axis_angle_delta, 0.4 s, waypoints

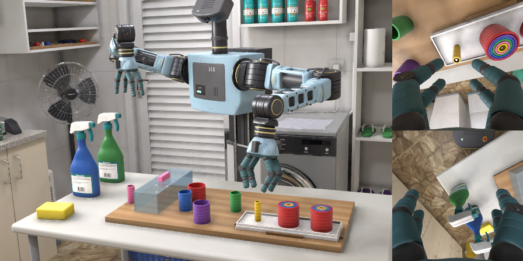R 373 -170 1168, 0 0 -100, 0 100 0, 112, tips 19 -66 131, 19 66 131, -19 66 131, -19 -66 131. L 398 557 966, 22 4 -98, -19 98 0, 41, tips 18 28 131, 19 -28 131, -19 -28 131, -19 28 131. Base. Camera 1339 1514 1414, -59 -78 -21, -79 61 -4

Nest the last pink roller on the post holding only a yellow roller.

right position: 0.0 0.0 0.0; rotation: 1.00 0.01 -0.06 0.1
left position: 0.5 -0.1 0.5; rotation: -0.18 0.98 0.00 12.5; gripper: 4.0; thumb: 0.0 0.0 0.0; index: 0.0 0.0 0.0; middle: 0.0 0.0 0.0; ring: 0.0 -0.1 0.0
